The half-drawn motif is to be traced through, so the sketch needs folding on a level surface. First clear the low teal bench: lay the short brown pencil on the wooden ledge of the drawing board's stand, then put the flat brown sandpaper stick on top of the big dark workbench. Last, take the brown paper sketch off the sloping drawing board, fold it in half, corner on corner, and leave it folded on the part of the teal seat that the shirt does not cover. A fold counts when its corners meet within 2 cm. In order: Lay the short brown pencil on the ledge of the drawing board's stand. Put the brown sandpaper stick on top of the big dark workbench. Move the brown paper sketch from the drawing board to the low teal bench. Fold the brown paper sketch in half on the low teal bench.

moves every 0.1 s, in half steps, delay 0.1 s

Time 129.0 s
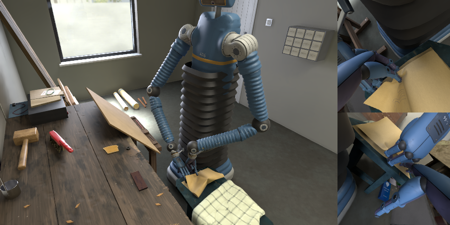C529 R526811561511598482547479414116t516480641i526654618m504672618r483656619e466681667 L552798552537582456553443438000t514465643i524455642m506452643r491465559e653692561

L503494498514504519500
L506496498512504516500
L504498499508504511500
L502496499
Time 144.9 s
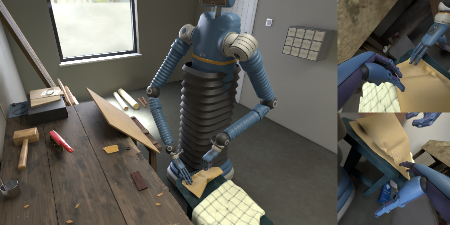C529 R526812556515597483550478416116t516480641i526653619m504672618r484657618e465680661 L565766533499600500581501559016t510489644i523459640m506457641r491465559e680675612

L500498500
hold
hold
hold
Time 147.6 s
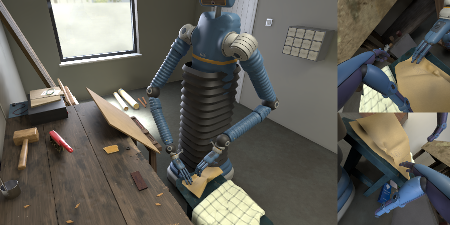C529 R526811557515597483550478416116t516480641i526653619m504672618r484657618e465680661 L566768530499600499580501560116t515549622i523365625m506365625r490365620e683675605

L517536476e502504469
L510540493e495506486
L508540501
L507540503
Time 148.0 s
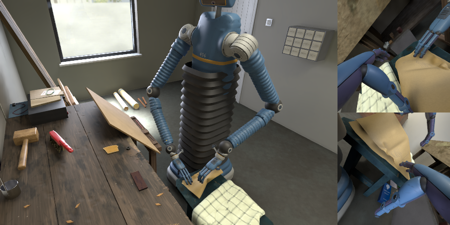C529 R526811556515597483550478416116t516480641i526653619m504672618r484657618e465680661 L570776524499600500580501560116t515549622i523365625m506365625r490365620e684676598

L507542503
L507540503
L507536503
L507530503
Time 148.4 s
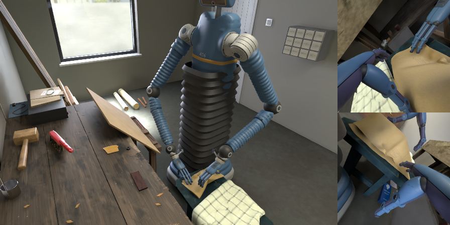C529 R526812556515597483550478416116t516480641i526653619m504672618r484657618e465680661 L571786524499600500580501559116t515549622i523365625m506365625r490365620e682677597

L504516502
hold
hold
hold
hold
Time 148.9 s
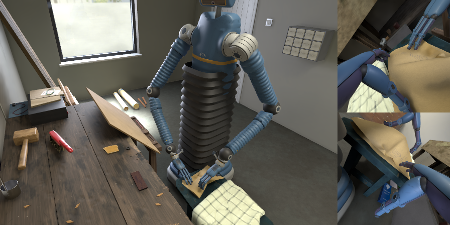C529 R526812556515597483550478416116t516480641i526653619m504672618r484657618e465680661 L572790524499600500580501560116t515549622i523365625m506365625r490365620e681678596

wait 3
L503510498
L506524495
L508530494
L508530494
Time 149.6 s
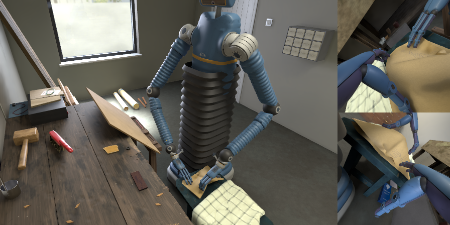C529 R526812556515597483550478416116t516480641i526653619m504672618r484657618e465680661 L573794523499600500580501560116t515549622i523365625m506365625r490365620e680679595

L506526495
L508524497
L505522496
L503518498
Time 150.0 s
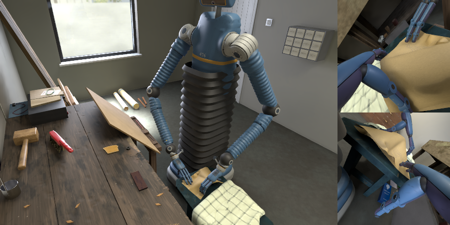C529 R526812556515597483550478416116t516480641i526653619m504672618r484657618e465680661 L574800522499600500580501559116t515549622i523365625m506365625r490365620e679680593

L502508499i500501500
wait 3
L501498502t500500499
Li499501501
L500502500
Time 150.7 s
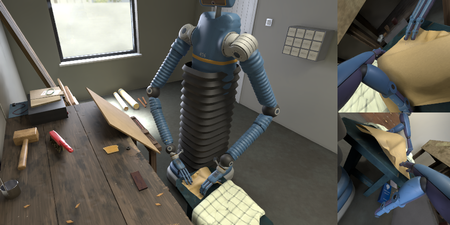C529 R526812556515597483550478416116t516480641i526653619m504672618r484657618e465680661 L575802522499600500580501559116t515549622i523365624m506365625r490365620e678680592

L500506500t500501499
L500508500
L501510502t500502498i500501501
L500510503
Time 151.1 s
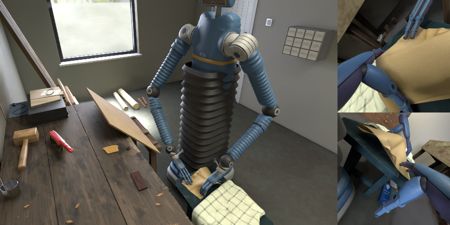C529 R526812556515597483550478416116t516480641i526653619m504672618r484657618e465680661 L575803522499600500580501559116t515549622i523365625m506365625r490365620e678681591

L500508503
R500498500500500500500 L500496500
Li500502501
L500498500
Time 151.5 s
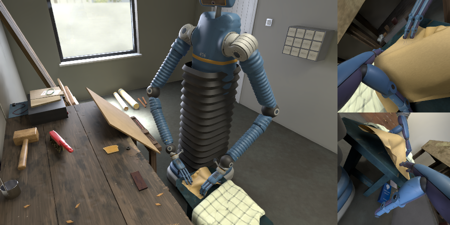C529 R526811556515597483550477416116t516480641i526653619m504672618r484657618e466680661 L575804522498600499580502560116t515550622i523365625m506365625r490365620e677681591

hold
Li500501500
L501498502500500500500
hold
Lm499500500
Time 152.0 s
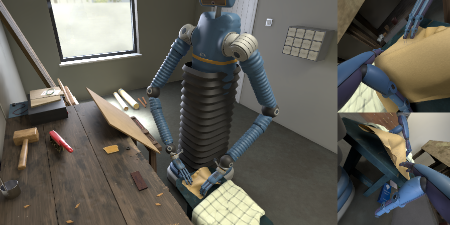C529 R526811556515597483550477416116t516480641i526653619m504672618r484657618e465680661 L575804522498600499580502559116t515550622i523365625m506365625r490365620e677681591

Li501501501
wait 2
L500480503m500501501
L499460506
L499446508
L497440510499500498500t500501500
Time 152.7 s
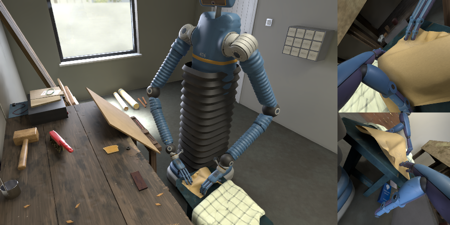C529 R526811556515597483550477416116t516480641i526653619m504672618r484657618e465680661 L575800522498600499580502560116t515550622i524366625m506365625r490365620e679680592

L497436512t499500500i499499499m500499499
L495432511t500500499
L495428511t500501499
L494428512
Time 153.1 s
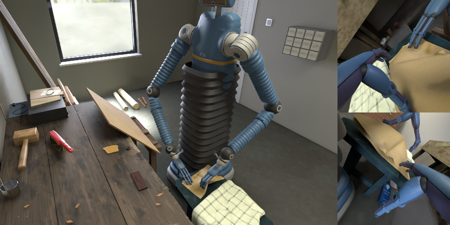C529 R526811556515597483550477416116t516480641i526653619m504672618r484657618e465680661 L574787524499600499580501560116t515549622i523365625m506365625r490365620e683676597

L493442510
L494460509
L496478505
hold
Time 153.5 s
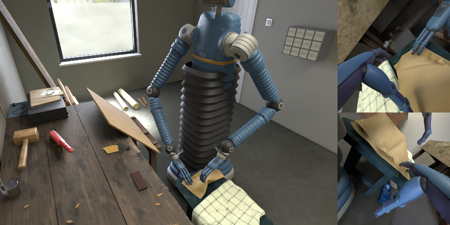C529 R526811556515597483550477416116t516480641i526653619m504672618r484657618e465680661 L573775526499600499580501560116t515549622i523365625m506365625r490365620e686673601

hold
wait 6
Lt500497502i502501501m500501501r498501502
Li502502502m501501502r498503502
Lt500497502i502504502m501502502r498504502
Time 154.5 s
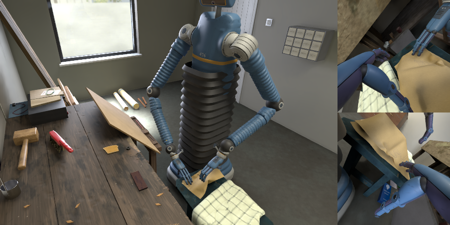C529 R526811556515597483550477416116t516480641i526653619m504672618r484657618e465680661 L573775526499600499580501560116t515549622i523365625m506365625r489365620e687673601

Lt501496502i502504502m501502502r499504502
Lt501496502i502504502m500503501r500504502
Lt501496503i502504502m500503502r500504502
Lt500496503i501504502r500504502
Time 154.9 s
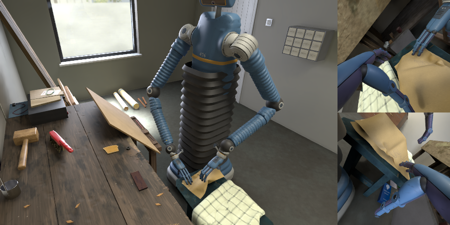C529 R526811556515597483550477416116t516480641i526653619m504672618r484657618e465680661 L573775526499600499580501560116t516544626i526370627m507367627r487370623e687673601

Lt500496503i500504502m500502502r500504501
Lt500496502m500503501r500504501
Lt500496501i499503501m500503501r500504501
Lt501496501i500503501m500503501r500503501
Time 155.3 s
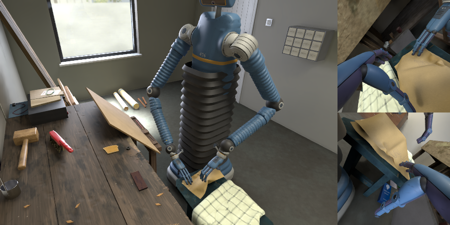C529 R526811556515597483550477416116t516480641i526653619m504672618r484657618e466680661 L573775526499600499580501560116t516539629i527374630m507370629r487375625e687673601

Lt501496502i500503501r500503501
L501496502t499513493i497494499m499499501r502493499
Lt498512495i496496501m499502503r502496502
L503496500502500499500t498506499i497501504m499506506r502500504
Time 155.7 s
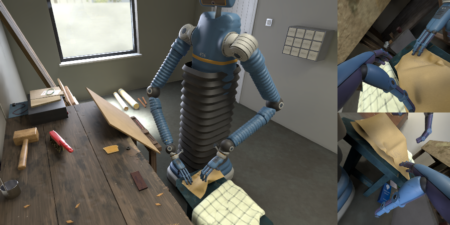C529 R526811556515597483550477416116t516480641i526653619m504672618r484657618e466680661 L573775526499600499580501560116t517536630i526376631m507373630r488377626e687673601

L504494499t499495505i499508507m500510507r501508507
L504494499t500491507i500511507m500511507r500510507
L504496502t500489507i500511507m500511506r500511507
L504496502t500491505i500511505m500511504r500511505
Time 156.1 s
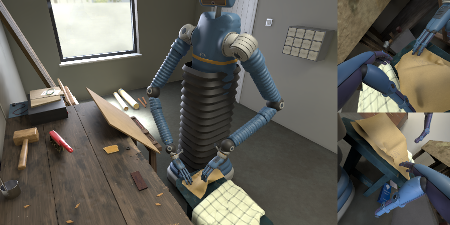C529 R526811556515597483550477416116t516480641i526653619m504672618r484657618e465680661 L574774526500600500580500560116t515539632i523380637m506382638r490380632e687673600

Lt500493503i500511503m500511502r500511503
L504494499t500495503i500511502m500511501r500511501
Lt500495503i500510501m500510501r500511500
L506496501t499493503i500510500m500510500r500511500
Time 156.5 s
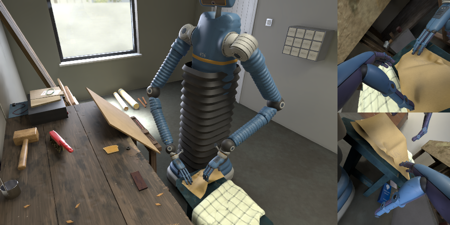C529 R526811556515597483550477416116t516480641i526653619m504672618r484657618e466680661 L574774526500600500580500560116t516529637i523394642m506396642r490394637e688672600

L504496502t499491503i500510500m500511500r500511500
Lt500490502i500510500m500511500r500511500
L500496500t500489502i500505500m500505500r500505500
Lt500492502i500505500m500504500r500505500
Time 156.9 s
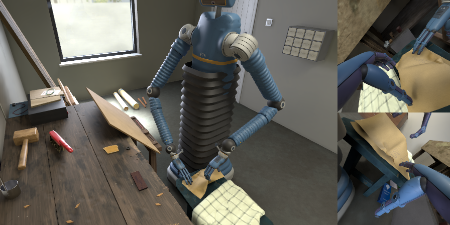C529 R526811556515597483550477416116t516480641i526653619m504672618r484657618e466680661 L575773526500600500580500560096t515519642i523407642m506409642r490408637e689672600

Lt500492499i500505500
Lt500494499i500504500
Lt500494498
Lt500495499
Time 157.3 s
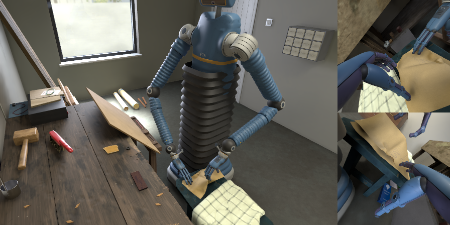C529 R526811556515597483550477416116t516480641i526653619m504672618r484657618e466680661 L575773526500600500580500560082t515511642i523413642m506413642r490413637e689672600

Lt500496501
Lt500497501i500503500m500502500
Lt500499500i501500500m500501500
Lt500499500i500501500
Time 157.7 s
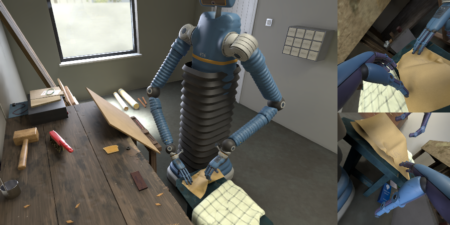C529 R526811556515597483550477416116t516480641i526653619m504672618r484657618e466680661 L575773526500600500580500560075t515504642i523415642m506414642r490413637e689672600

Lt500493502i500504500m500502500
Lt500499500i500499500m500499500
hold
L500510503
L500524503
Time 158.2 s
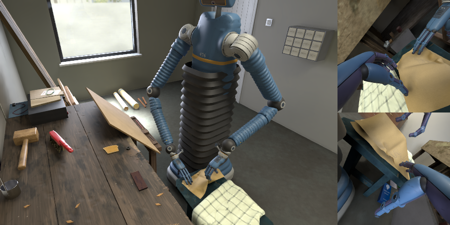C529 R526811556515597483550477416116t516480641i526653619m504672618r484657618e466680661 L575773526500600500580500560073t515502642i523415642m506414642r490413637e689672600

L502532503
L504534502498500501500
L508532501
L510530500
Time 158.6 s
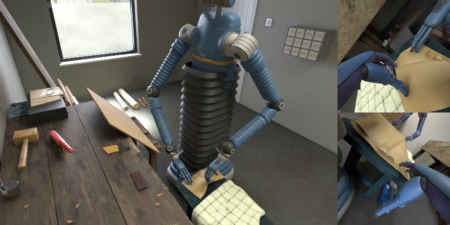C529 R526811556515597483550477416116t516480641i526653619m504672618r484657618e466680661 L576780527499600499580501560074t515503642i523414642m506413642r490413637e687673600

L510532500
L508532501m501500500
L510530500
L508524501
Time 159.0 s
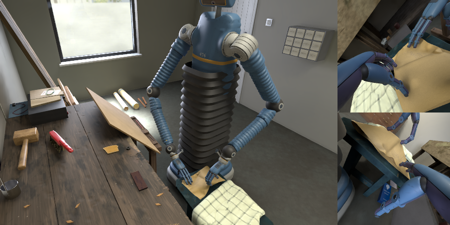C529 R526811556515597483550477416116t516480641i526653619m504672618r483657618e465680661 L578787526499600499580501560074t515503642i523413642m506414642r490413637e686674599

L506514501
hold
hold
hold
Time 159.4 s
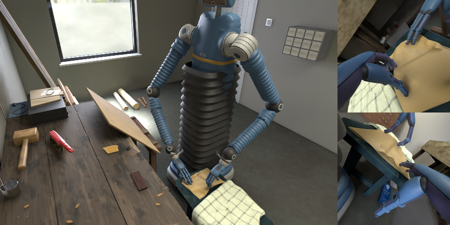C529 R526811556515597483550477416116t516480641i526653619m504672618r483657618e466680661 L579791526499600499580501560074t515503642i523414642m506414642r490413637e685675598

hold
Li499498500
hold
Lm500499500
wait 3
L503508500i500499500
L504516499
L504520499
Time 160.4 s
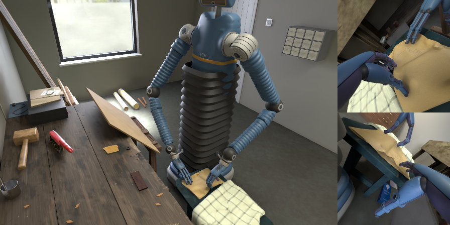C529 R526811556515597483550477416116t516480641i526653619m504672618r483657618e466680661 L579792526499600499580501560075t515503642i523414642m506413642r490413637e685675598

L503518498m500501501
L503518498
L502516499i500499500m501500501
L501510502
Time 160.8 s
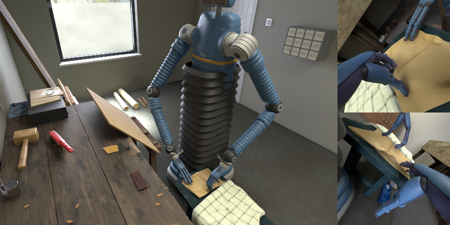C529 R526811556515597483550477416116t516480641i526653619m504672618r483657618e466680661 L580796526499600499580502560075t515503642i523413642m506413643r490413637e684676596

L501502502t500501500i500499500
hold
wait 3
L498502501
L498508501m500501500
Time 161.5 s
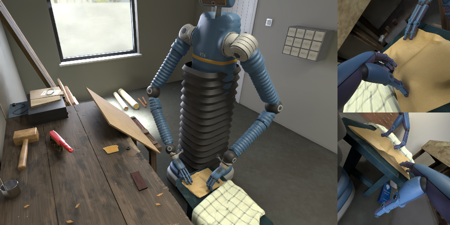C529 R526811556515597483550477416116t516480641i526653619m504672618r483657618e465680661 L580797526499600499580501559076t515504642i523413642m506413643r490413637e684676596

L501510502m500501500
L501510502i499499501m500501500
L501512502
L501512502m501501500
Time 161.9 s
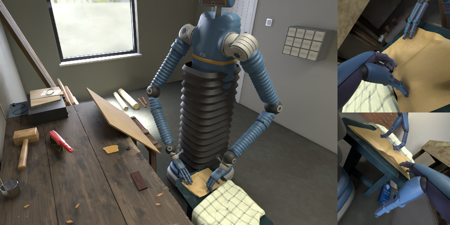C529 R526811556515597483550477416116t516480641i526653619m504672618r483657618e465680661 L580799526499600499580502560076t515505642i523414642m506414642r490413637e683677595

R500498500500500500500 L501496502i499498500m501500500
L502496503t500498500
Lt500498500
Lm500499500
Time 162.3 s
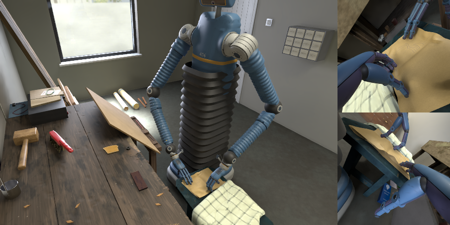C529 R526811556515597482550477416116t516480641i526653619m504672618r483656618e466680661 L580799526499600499580501559076t515505642i523413643m506414642r490413637e683677595

hold
hold
hold
Lm499499501
Li500501500
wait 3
Lt499501500
R500500503 L500500503
hold
R498500504 L499498506m501499500
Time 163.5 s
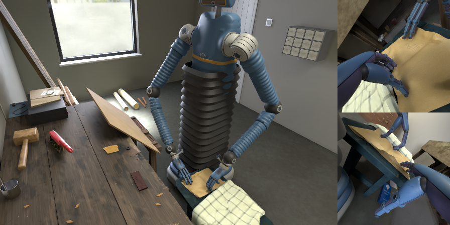C529 R526812556515597482550477416116t516480641i526653619m504672618r483657618e466680661 L580799526499600499580501560076t514504642i523413642m505414642r490413637e683677596

R497500507 L497498510i501501500
R495500511 L495498511t501500500
R497498512 L497498512t501499500
R497498512 L497498512i500501500
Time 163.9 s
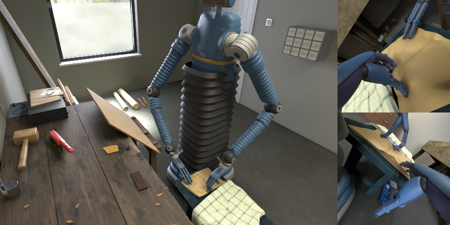C529 R526812557515597482550477416116t516480641i526653618m504672618r483657618e466680662 L580799527499600499580501560076t514504642i523413642m506413642r490413637e682677597

L497498510i500501499
R498500504 L497498507m500500499
hold
hold
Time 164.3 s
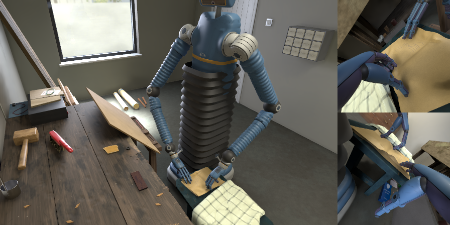C529 R525812559515597482550477416116t516480641i526653619m504672618r483657618e465680664 L579799529499600499580501560075t515503642i523414642m506413642r490413637e682677599

Li500499501
hold
Lm500501501
hold
Lt501501500i499499500
R500498503
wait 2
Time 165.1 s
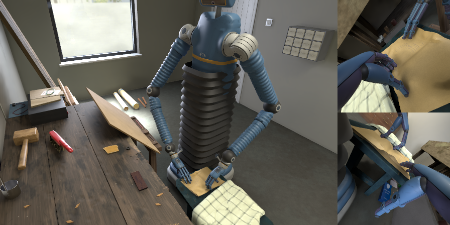C529 R525812559515597482550477416116t516480641i526653618m504672618r483657618e465680664 L579799529499600499580501560075t515504642i523414642m506414642r490413637e682677599

L498482501
L500462503
L498446504t500499500
L495438506i501500500
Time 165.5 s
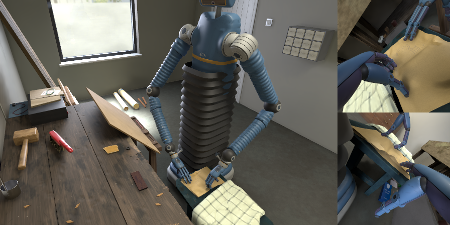C529 R525812559515597482550477416116t516480641i526653618m504672618r483657618e465680664 L579795529499600499580501560076t516504642i522413642m506414642r490413637e683676599

L489432515
L483430524e518482519
L481432531e520482510
L479438532e514484517
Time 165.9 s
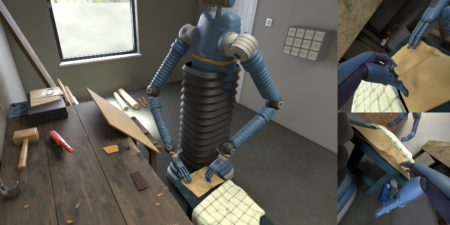C529 R525812559515597482550477416116t516480641i526653619m504672618r483657618e465680664 L577782532499600499580501560075t515503642i523413642m506414642r490413637e687672604

L481452526e506490518
L487466519e506492505
L493482510e508496494
L498492504
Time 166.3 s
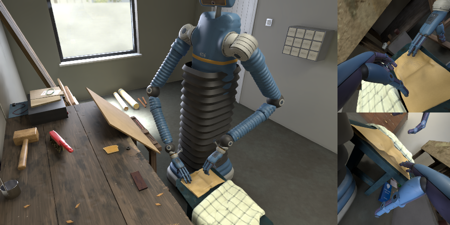C529 R525812559515597482550477416116t516480641i526653619m504672618r483657618e465680664 L573772538499600499580501560074t515503642i523413642m506414642r490413637e690669606

hold
hold
hold
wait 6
R498482504 L508500504496500505500t499501500i500499500m500499500r500499500
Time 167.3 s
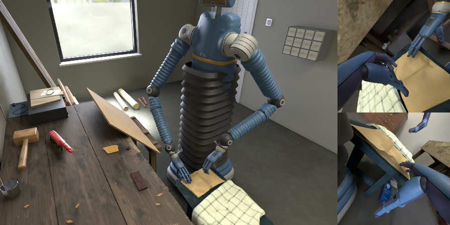C529 R525812559515597482550477416116t516480641i526653619m504672618r483657618e465680664 L573771538499600499580501560074t515503642i523413642m506414642r490413637e690669606

R494462509 L519502509489500513500t500505499i500496500m500495500r500495500
R486452522 L529504516485500521500t500508501i500492500m500492500r500492500
R478452541 L537506520481500526500t500510499i500490500m500490500r500490500
R477464544 L533506518482500523500t500511499i500489500m500489500r500489500
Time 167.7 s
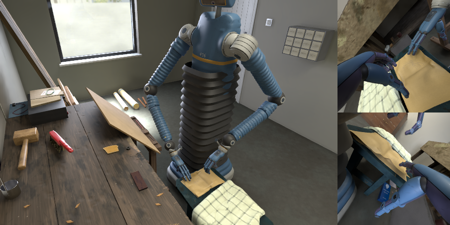C529 R524806562514597483550478416116t516480641i526652619m504672618r483656619e459676666 L576772539491599493580512559083t515507642i523409642m506409642r490408637e693665611

R486482525 L518504512489500513500t500512498i500489500m500489500r500489500
L504500502t500512498i500489500m500489500r500489500
Lt500510497i500490500m500490500r500490500
R500498500 L500498500r500494500
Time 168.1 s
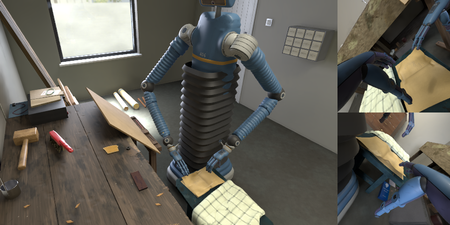C529 R521801567515597482550477416116t516480641i526652619m504672618r483656619e453673672 L580773541480597485578525558111t515521641i523395643m506395642r490394638e694661618

hold
hold
R492492513 L504500502498500504500
R481486531 L511502505494500509500
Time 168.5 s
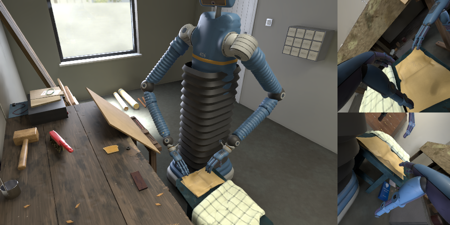C529 R521801567515597483550478416116t516480641i526652619m504672618r483656619e453673671 L580773541480597485578525558116t515527639i524389642m506389642r490389638e694661618

R470480551501500502500 L520504510489500515500
R464472563503500500500 L528506515484500519500
R464474560503500500500 L534508517482500523500
R475482548 L536508516483502524500
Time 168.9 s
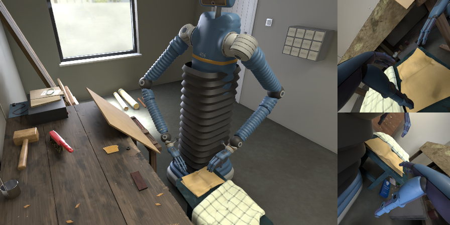C529 R515797577514598483550479416116t516480641i526652619m504672618r483656619e447668680 L583774542471593478575537555116t515527639i524389642m506389642r490389638e694659623

R487490527 L536510516483502524500
L532510514485500523500
L524508510488500518500
R500498500 L516504506491500511500
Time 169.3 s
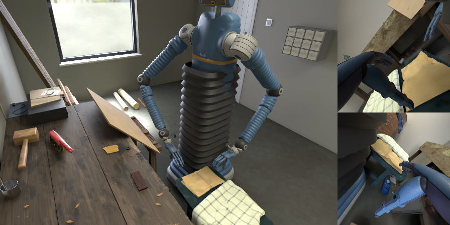C529 R511795584514598484550479416116t516480641i526652619m504672618r483656619e444665685 L590776545455583467567556549116t515527639i523389642m506389642r490389638e693658628

L508502504
L502500503498500501500
hold
hold
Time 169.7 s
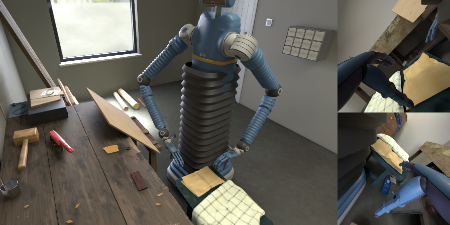C529 R511795584514598484550479416116t516480641i526652619m504672618r483656619e444665685 L592776546450579464564561546116t515527639i523389642m506389642r490389638e692658629

hold
hold
hold
R499498498 L500500497
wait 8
L490498497500504497500t500499501i500503500m500502500r500502500
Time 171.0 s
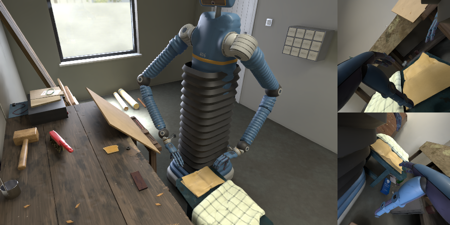C529 R511795583514598484550479416116t516480641i526652619m504672618r483656619e444665685 L592776546451579464564561546116t515527639i523389642m506389642r490389638e692658628

L478498494503510493500t500496502i500506500m500506500r500505500
L463496490506518488500t500493503i500509500m500509500r500509500
L453496487508522484500t500490503i500510500m500510500r500510500
L446496483507524483500t500489501i500510500m500510500r500511500
